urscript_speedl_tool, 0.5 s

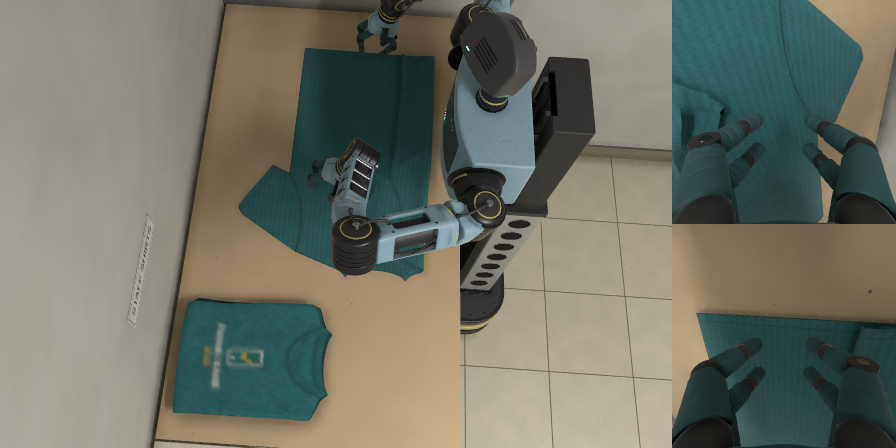R 126 1570 1204, -24 97 2, 97 24 -7, 43, tips 19 -30 131, 19 30 131, -19 30 131, -19 -29 131. L -9 1571 765, -39 91 12, -87 -41 27, 43, tips 19 30 131, 19 -30 131, -19 -30 131, -19 30 131. Base. Camera 1651, 1 92 38, 100 -1 0

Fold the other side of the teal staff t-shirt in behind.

speedl(in_tool([0.000, -0.079, 0.021, -0.10, 0.00, 0.02]), a=5) # right
rq_move(156) # right
set_thumb([0.000, 0.000, 0.000]) # right
set_index([0.000, 0.000, 0.000]) # right
set_middle([0.000, 0.000, 0.000]) # right
set_ring([0.000, 0.000, 0.000]) # right
speedl(in_tool([0.046, 0.081, 0.035, 0.18, 0.05, -0.10]), a=5) # left
rq_move(152) # left
set_thumb([0.000, 0.000, 0.000]) # left
set_index([0.000, -0.002, 0.000]) # left
set_middle([0.000, 0.000, 0.000]) # left
set_ring([0.000, 0.000, 0.000]) # left
set_base([0.000, 0.000, 0.000])
